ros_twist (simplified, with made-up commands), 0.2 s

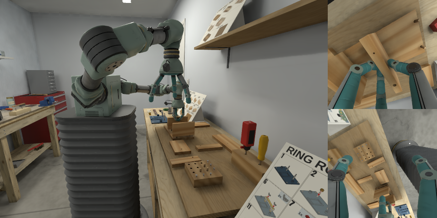R 415 -297 364, 0 0 -100, -72 69 0, 142, tips 0 -81 146, 71 41 146, -71 41 147. L 489 187 129, 1 2 -100, -25 97 2, 10, tips 0 21 146, 8 -7 143, -2 -7 145. Base. Camera 382 -923 462, 0 97 -22, 100 -1 -1

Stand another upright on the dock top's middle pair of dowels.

right_twist: {linear: {x: -0.003, y: 0.002, z: 0.002}, angular: {x: 0.00, y: 0.00, z: 0.00}}
right_gripper: {position: 0.142}
right_thumb: {thumb_x: 0.000, thumb_y: 0.000, thumb_z: 0.000}
right_index: {index_x: 0.000, index_y: 0.000, index_z: 0.000}
right_middle: {middle_x: 0.000, middle_y: 0.000, middle_z: 0.000}
left_twist: {linear: {x: 0.000, y: 0.002, z: -0.046}, angular: {x: 0.00, y: 0.00, z: 0.00}}
left_gripper: {position: 0.010}
left_thumb: {thumb_x: 0.000, thumb_y: 0.000, thumb_z: 0.000}
left_index: {index_x: 0.000, index_y: 0.000, index_z: 0.000}
left_middle: {middle_x: 0.000, middle_y: 0.000, middle_z: 0.000}
cmd_vel: {linear: {x: 0.000, y: 0.000}, angular: {z: 0.00}}
